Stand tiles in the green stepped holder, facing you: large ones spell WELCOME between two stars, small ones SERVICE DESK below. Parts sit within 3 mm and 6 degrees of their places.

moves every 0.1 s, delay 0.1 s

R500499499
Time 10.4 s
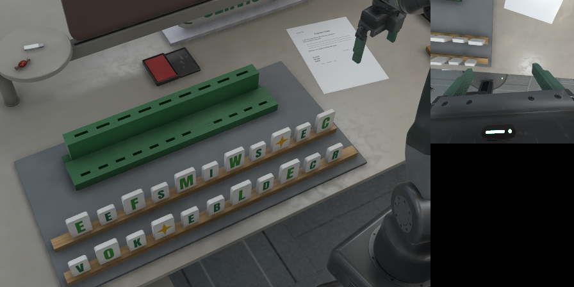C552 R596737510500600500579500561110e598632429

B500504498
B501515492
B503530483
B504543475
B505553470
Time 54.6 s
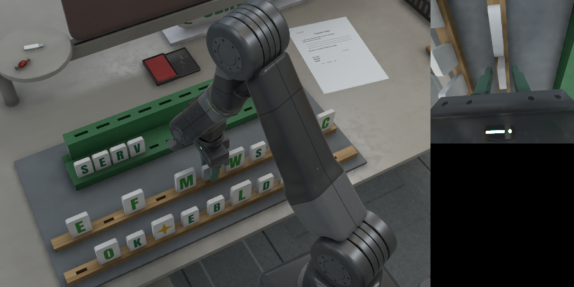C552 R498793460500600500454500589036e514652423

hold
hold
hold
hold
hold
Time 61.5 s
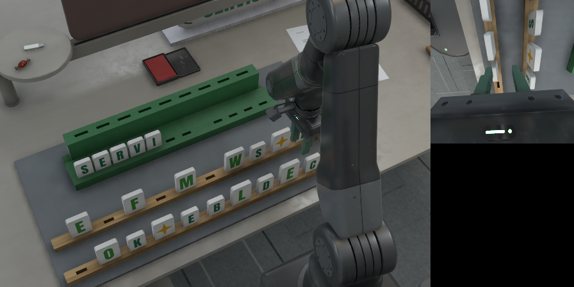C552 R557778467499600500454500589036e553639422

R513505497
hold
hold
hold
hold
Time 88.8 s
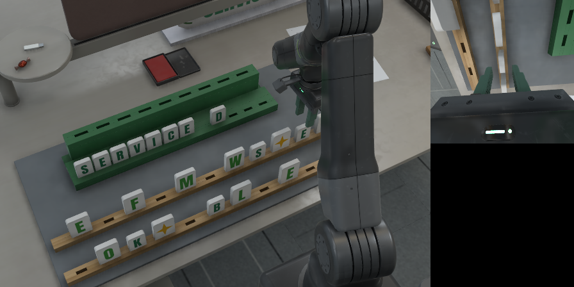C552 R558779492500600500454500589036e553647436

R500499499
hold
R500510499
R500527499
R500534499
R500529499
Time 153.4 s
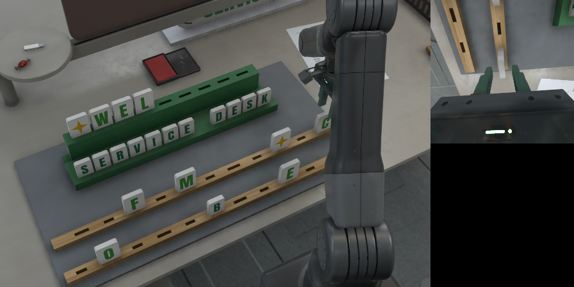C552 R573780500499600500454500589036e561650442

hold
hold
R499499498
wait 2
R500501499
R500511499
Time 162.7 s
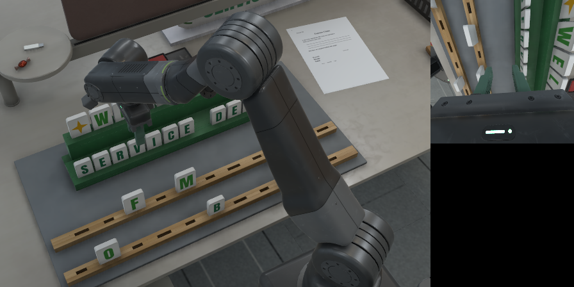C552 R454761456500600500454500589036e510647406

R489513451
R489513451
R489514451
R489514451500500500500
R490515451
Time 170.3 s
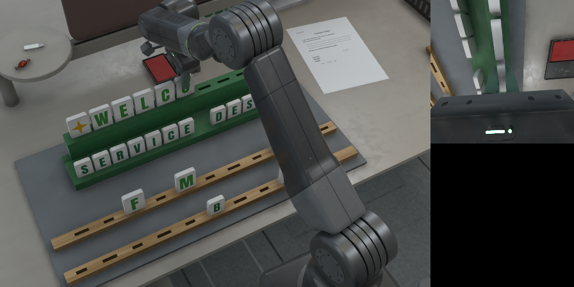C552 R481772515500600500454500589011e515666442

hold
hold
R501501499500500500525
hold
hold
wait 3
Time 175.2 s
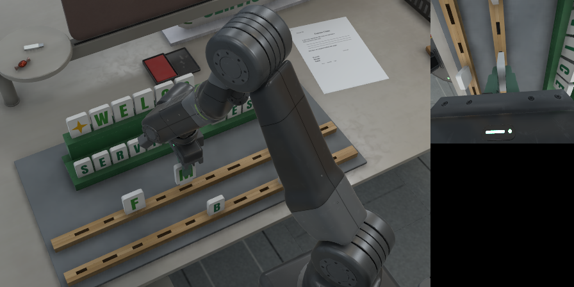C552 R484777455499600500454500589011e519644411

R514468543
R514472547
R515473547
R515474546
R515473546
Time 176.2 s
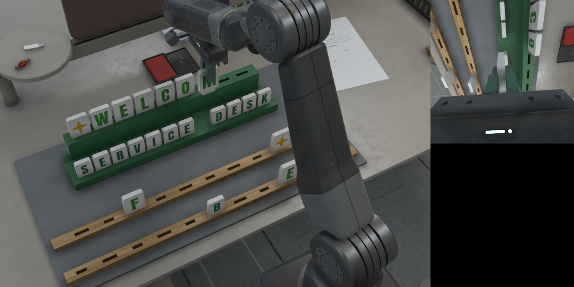C552 R498747504499600499454500589011e530648429

R495521541
R488538531
R485543520
R489537509
R496525502
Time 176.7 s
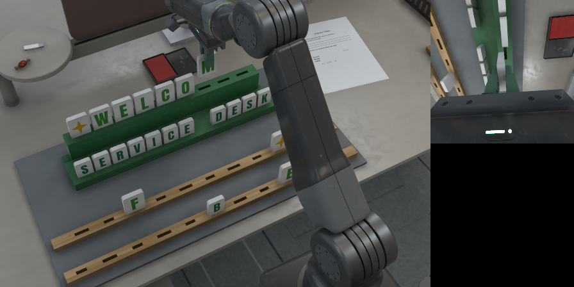C552 R494762521500600499454501589011e523663444

R500511499
hold
R501500499
hold
hold
R500499499
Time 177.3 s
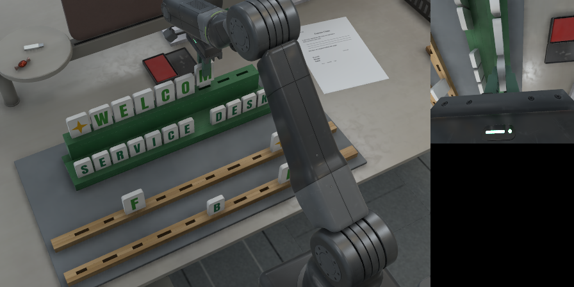C552 R494767522499600500454500589011e522664445

hold
R499499499
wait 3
R501500499
R501502499
R501504499
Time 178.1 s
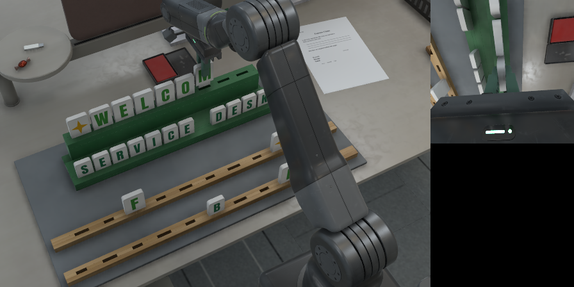C552 R494767522499600500454500589011e522664445

R501505499
R501505499
R501504499
R500504499
R500505499
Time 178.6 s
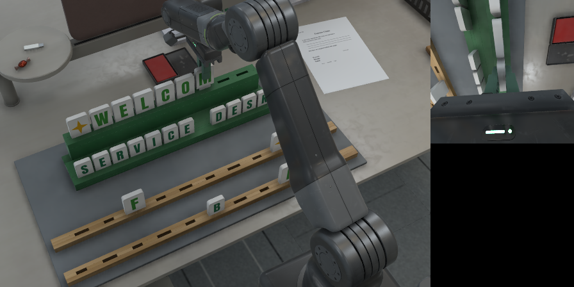C552 R494770521499600500454500589011e521665446

R500505499
R501504499
R501502499
hold
hold
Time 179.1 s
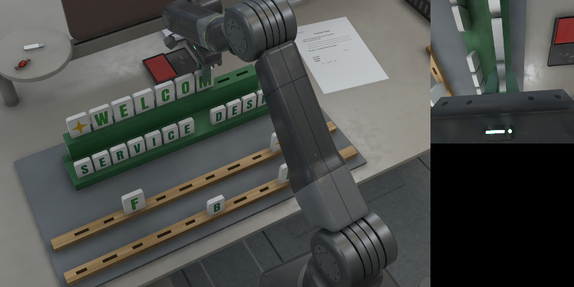C552 R494772521499600500454500589011e521666447

R500500499500500500525
hold
hold
hold
hold
hold
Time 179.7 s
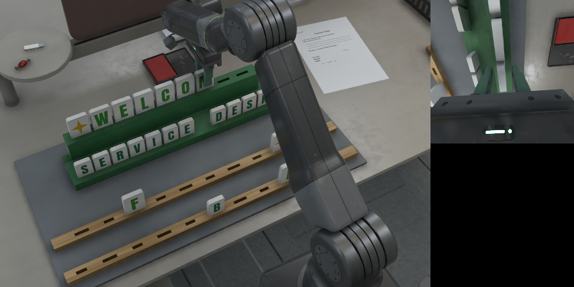C552 R494773521499600500454500589036e521666447

R501496500
R501483500
R502470498
R507460491
R514461483
R524472473
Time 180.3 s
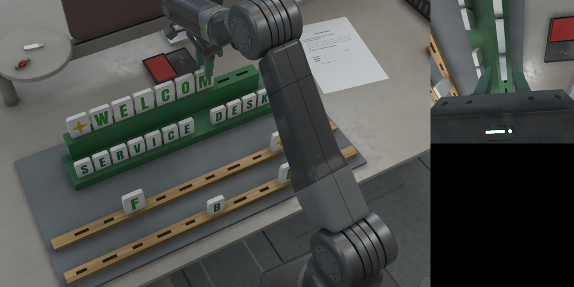C552 R496760519499600500454500589036e525657440

R530487465
R533499461
R534506460
R533511461
R532513462500500499500
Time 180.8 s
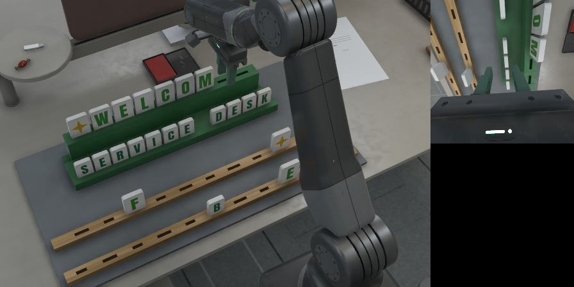C552 R512757500499600500454499589036e536644426

R532515462
R532516462
R532517462
R532518463
R531518463
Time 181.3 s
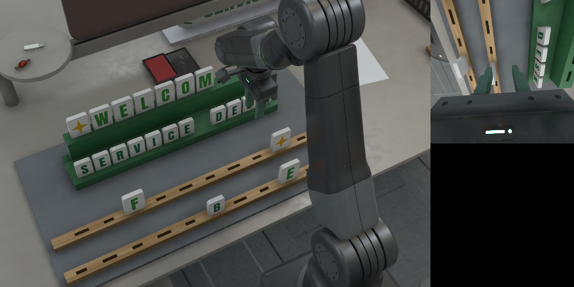C552 R528766480500600500454500589036e543638418

R531519463
R531520463
R529521466
R522519474
R514515482
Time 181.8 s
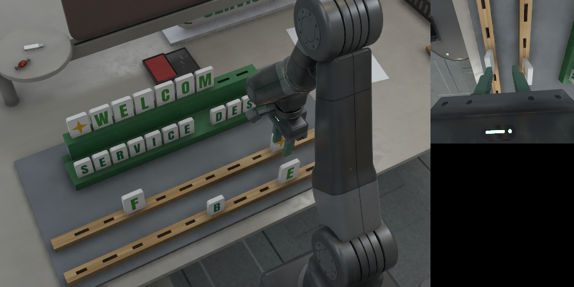C552 R544776462500600500454500589036e546637417

R507508491
hold
hold
hold
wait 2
R501501500
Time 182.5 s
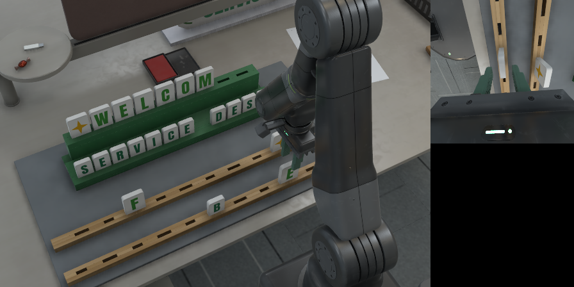C552 R546779459500600500454500589036e546638418

hold
R500500500
hold
hold
R500512499
R500524499
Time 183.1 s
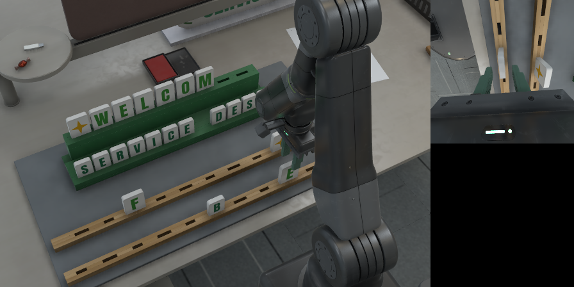C552 R546780459500600500454500589036e545639420

R500525500
R500518500
R501510499
hold
hold
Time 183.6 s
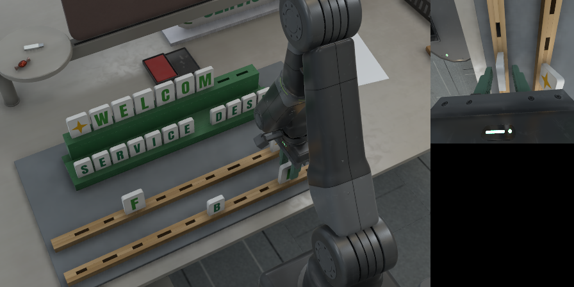C552 R547790459500600500454500589036e542644429

R500499499
hold
hold
R500499499500500500464
hold
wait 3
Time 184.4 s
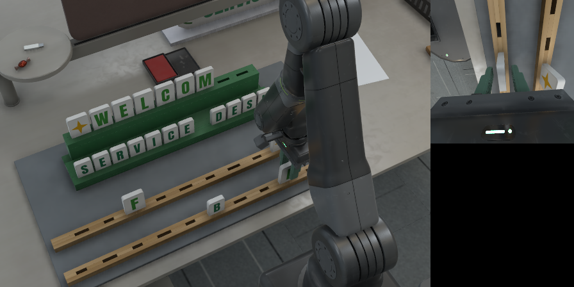C552 R546790459500600500454500589013e542644429

hold
R500492500
R500478500
R497466506
R492459516
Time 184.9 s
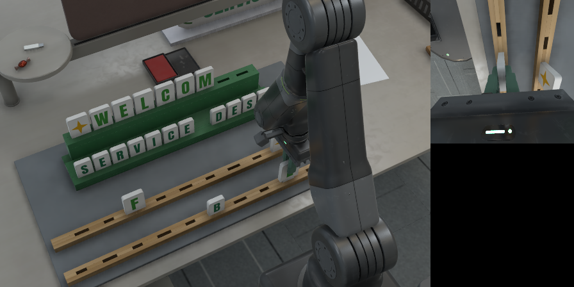C552 R546784459500600500454500589011e545639421

R486461527
R482466536
R479472541
R478476543
R478479544
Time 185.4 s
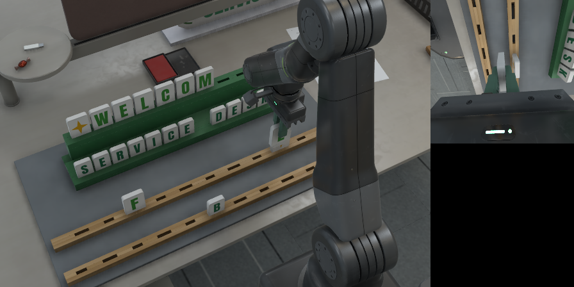C552 R538766476500600500454500589011e546637417

R478480545
R477481545
R477483545
R476486545
R474489545
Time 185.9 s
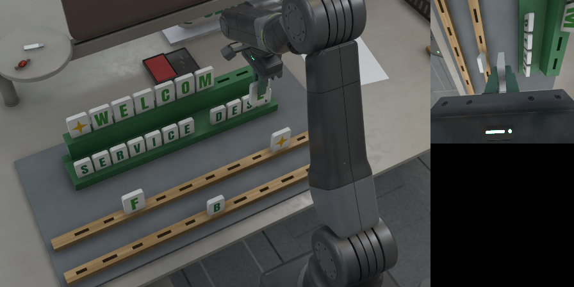C552 R526756501500600499454501589011e540644429

R473495545
R472501544
R471512540
R471524533
R478529522
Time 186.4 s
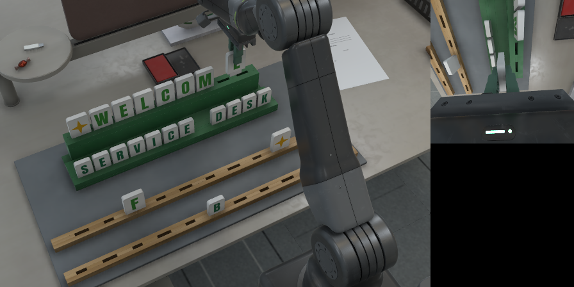C552 R511758524500600499454501589011e530660445

R489525509
R498516501
hold
R501501499
hold
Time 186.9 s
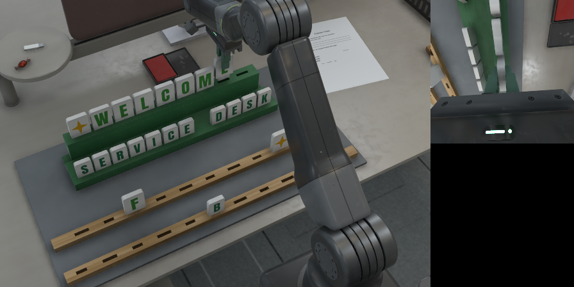C552 R507767528500600500454500589011e528665449

hold
R500500499
R500502499
R500504498
R500504498
R500505499
R501505500
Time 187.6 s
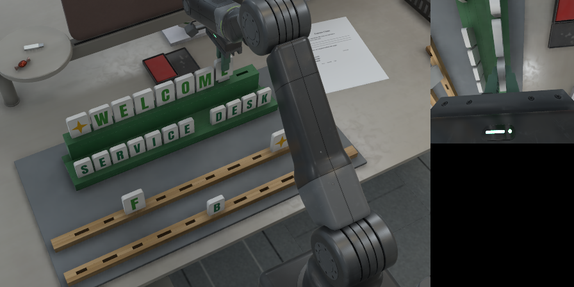C552 R506769528500600500454500589011e527666450

R501505499
R500505499
R500505499
R500505499
hold
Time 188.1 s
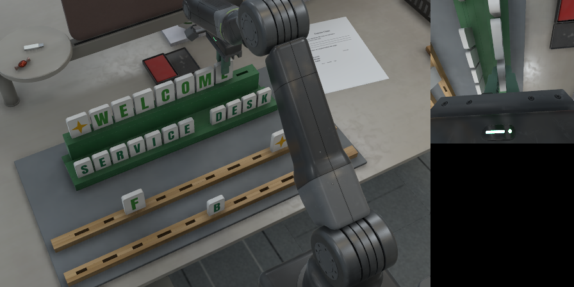C552 R506772528500600500454500589011e527667451

hold
R501501499500500500525
hold
hold
hold
hold
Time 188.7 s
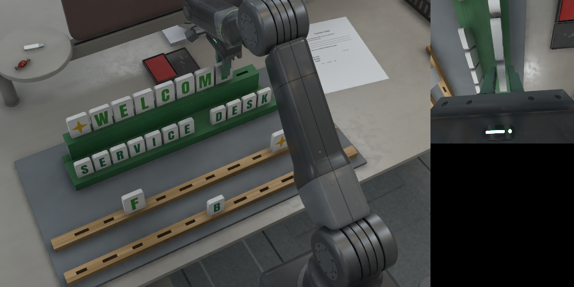C552 R507773528500600500454500589036e527667451

R500499499
R500495499
R500483499
R502470498
R507462491
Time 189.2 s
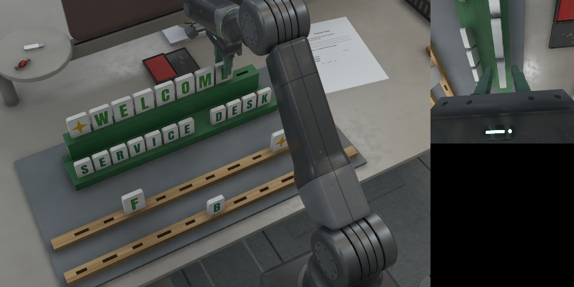C552 R507767528500600500454500589036e528664449

R514464483
R523479472
R529496465
R531508462
R531514463
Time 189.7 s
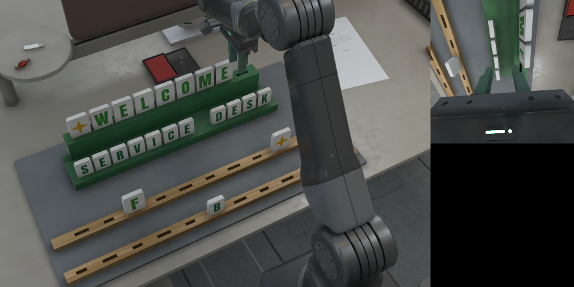C552 R519759513500600500454500589036e536651437

R530518464
R529520464
R529521465
R529522465
R528523466
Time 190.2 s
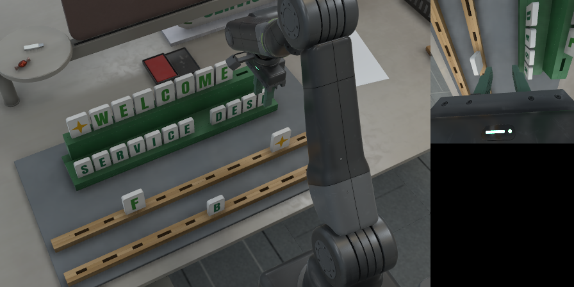C552 R534770495500600500454500589036e542645431

R526523468
R520521475
R513517484
R507509492
hold
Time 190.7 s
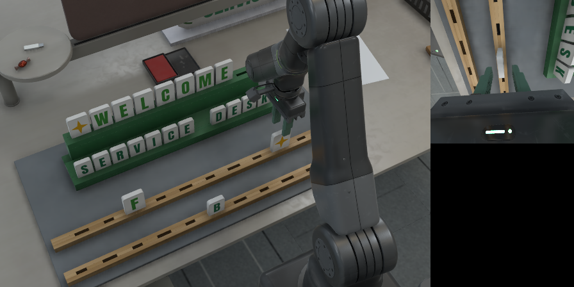C552 R543780484500600500454500589036e545645431

hold
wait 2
R500513499
R500525499
R500526499
R500518499
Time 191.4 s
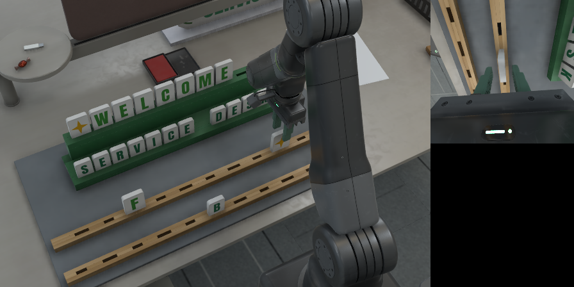C552 R543786484500600500454500589036e543649437

R500509499
hold
hold
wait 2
R500499499500500500464
hold
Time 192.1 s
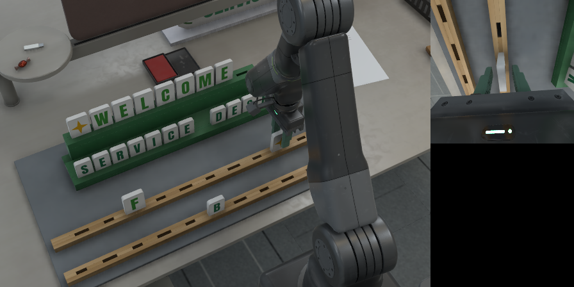C552 R543790484500600500454500589036e542650439

hold
hold
hold
hold
R500497499
R500485499
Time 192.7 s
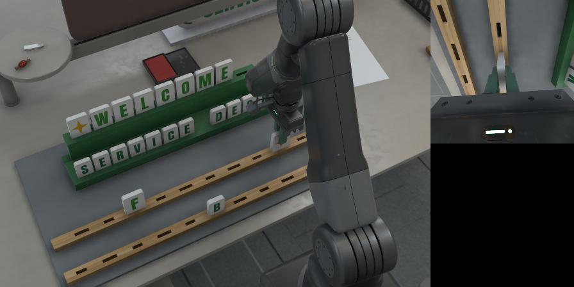C552 R543790484500600500454500589011e542650438

R500471501
R497461510
R492459521
R487464531500500500500
R484470538
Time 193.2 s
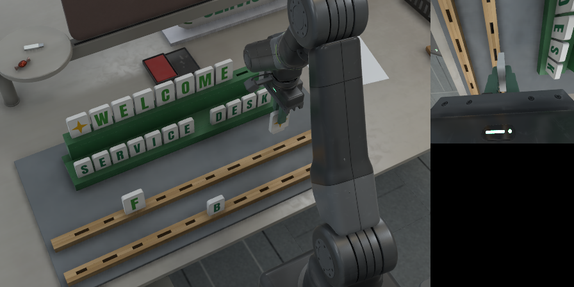C552 R540771492500600500454500589011e545644430

R483475542
R483478544
R482481545
R481483546
R480486546
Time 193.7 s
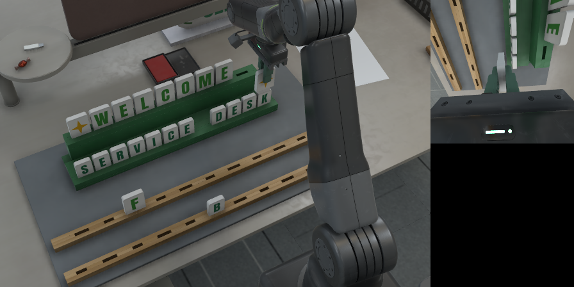C552 R530760516500600500454500589011e541651439

R479491545
R476504540
R476516532
R484522518
R494519506
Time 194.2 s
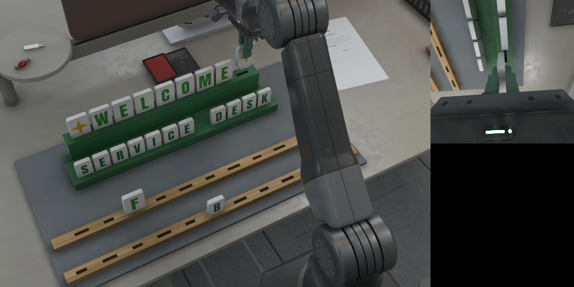C552 R519764535500600499454501589011e534665453

R500511499
hold
hold
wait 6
R500501498
R500503498
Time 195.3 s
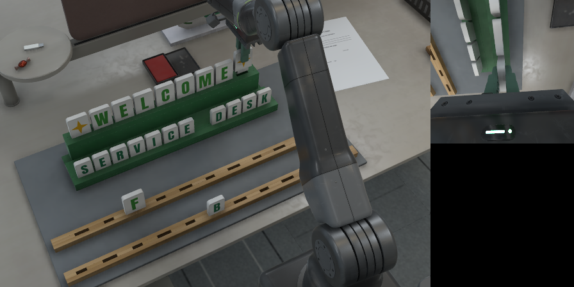C552 R519767535500600500454500589011e534666453

R500505499
R501505499
R501505499
R500505499
R500505499
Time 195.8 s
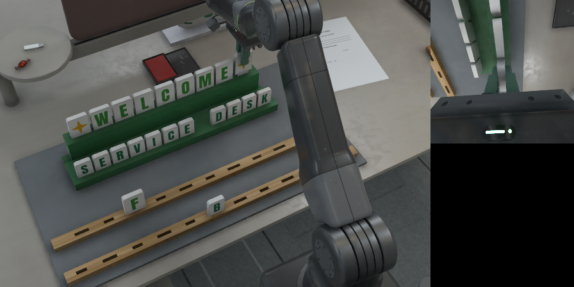C552 R520770535500600500454500589011e534667454

R500505499
R500504499
R500502499
hold
hold
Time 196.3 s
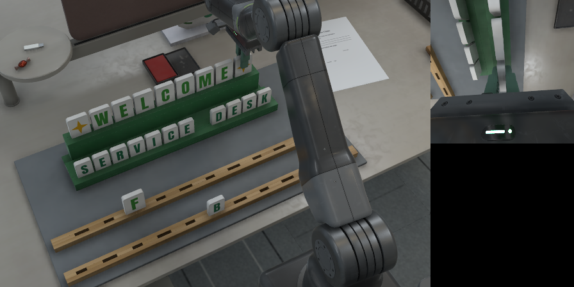C552 R519772535500600500454500589011e533668455

R500500499500500500525
hold
hold
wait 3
R501495499
R501483499
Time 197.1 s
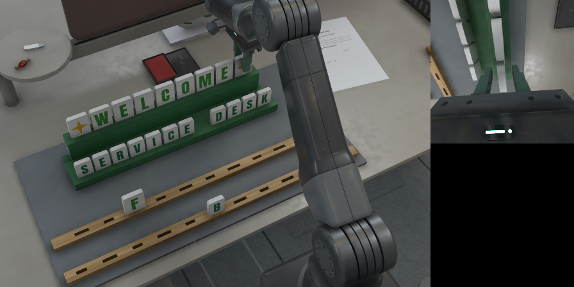C552 R519773535500600500454500589036e533668455

R501469499
R501460497
R504459491
R509464482
R514470473
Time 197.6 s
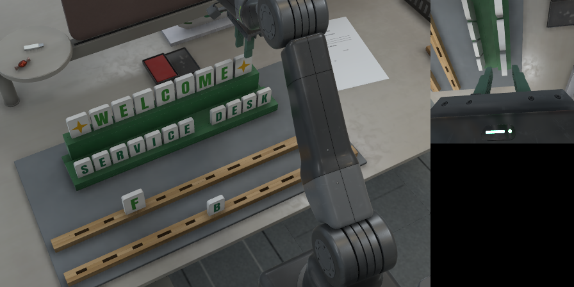C552 R521756532500600500454500589036e537659447

R518478466
R519484463
R520489461
R519491462
R517494468
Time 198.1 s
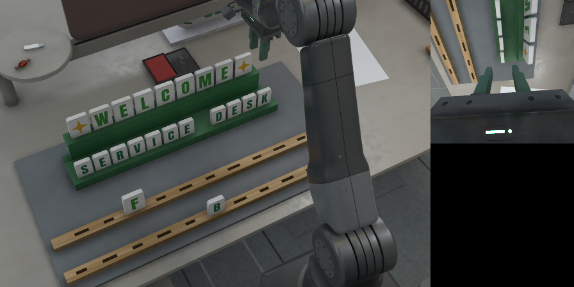C552 R530746514500600500454500589036e544644431

R513496476
R507498487
hold
hold
hold
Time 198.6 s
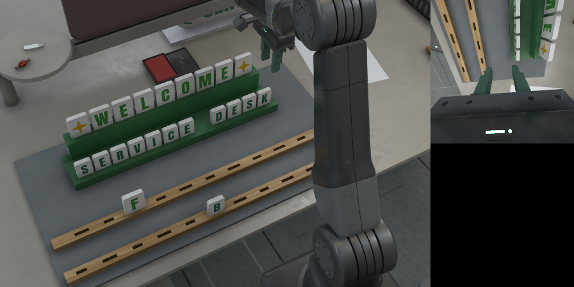C552 R534745506500600500454500589036e546641426

hold
hold
hold
hold
hold
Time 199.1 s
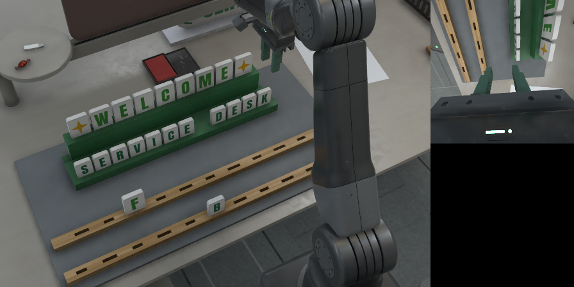C552 R534745506500600500454500589036e546641426

hold
hold
hold
hold
hold
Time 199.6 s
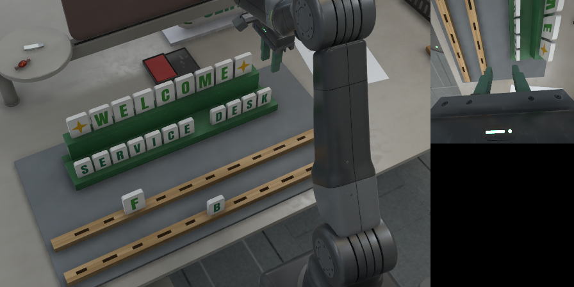C552 R534745506500600500454500589036e546641426

done
